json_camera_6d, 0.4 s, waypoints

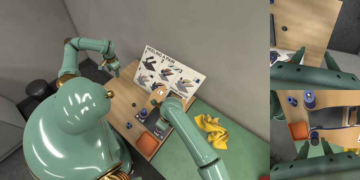R 143 180 650, 2 52 85, 60 -69 41, 41. L -141 -113 825, 2 52 86, -74 -57 36, 66. Base. Camera 1622, -1 -52 -85
{"right": {"position": [0.143, 0.180, 0.650], "rotation": [-0.798, -0.504, 0.331, 0.602, -0.687, 0.407], "gripper": 0.041}, "left": {"position": [-0.141, -0.113, 0.825], "rotation": [-0.676, 0.637, -0.371, -0.737, -0.571, 0.361], "gripper": 0.066}, "base": [0.000, 0.000, 0.000]}

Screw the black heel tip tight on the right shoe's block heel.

{"right": {"position": [0.143, 0.180, 0.650], "rotation": [-0.965, 0.234, -0.117, -0.260, -0.824, 0.504], "gripper": 0.041}, "left": {"position": [-0.141, -0.113, 0.825], "rotation": [-0.676, 0.636, -0.371, -0.737, -0.572, 0.362], "gripper": 0.066}, "base": [0.000, 0.000, 0.000]}
